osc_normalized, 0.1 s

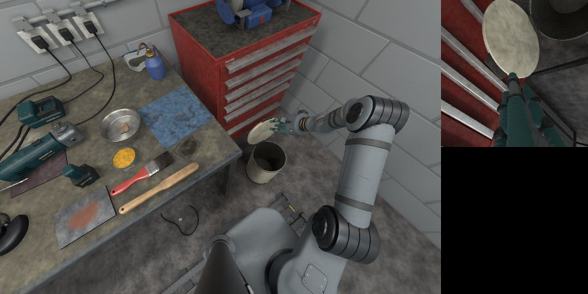R 513 467 658, -1 63 -77, 2 -77 -63, 32. Base. Camera -24 220 1394, 26 37 -89, 82 -57 0

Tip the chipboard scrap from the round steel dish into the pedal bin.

[-0.081, 0.006, 0.128, -0.025, -0.001, 0.048, 0.50, 0.000, 0.000, 0.000]
